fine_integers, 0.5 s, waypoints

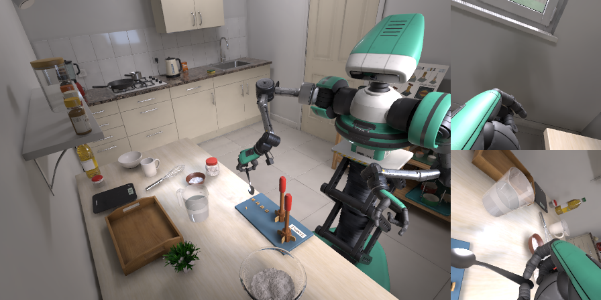R 443 -343 165, -18 -28 -94, 81 -59 2, 1, tips 17 34 106, 19 56 108, 7 44 65, -10 42 57, -22 41 53. L 296 239 141, 79 22 -57, 27 -96 -1, 38, tips 15 -10 124, 15 -83 125, 6 -43 74, -10 -40 66, -21 -39 60. Base. Camera 1086 430 855, -49 -72 -49, -79 60 -8
44252,-34279,16465,26204,13292,-4299,94,1750,3424,10636,1948,5592,10836,650,4443,6515,-1009,4249,5739,-2192,4089,5258,29593,23945,14121,-26510,-3546,-13841,3796,1490,-1038,12410,1509,-8345,12516,624,-4323,7375,-972,-4028,6610,-2148,-3901,5970,0,0,0

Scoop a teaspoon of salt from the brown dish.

40434,-35891,18372,25498,13538,-5667,24,1856,4121,10289,2061,4888,10425,652,4444,6536,-1009,4250,5840,-2163,4076,5285,29597,23961,14094,-26512,-3548,-13834,3766,1485,-1025,12408,1490,-8328,12517,626,-4311,7366,-975,-4040,6590,-2116,-3911,5916,-6,-1,1
